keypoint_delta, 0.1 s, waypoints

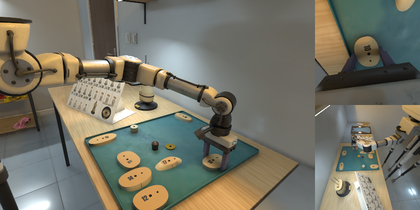R 213 429 531, 0 100 0, -63 0 78, 62. Base. Camera 447, 1 37 93, 100 -2 0

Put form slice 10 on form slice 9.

R488468514496501504502501497 B501500500
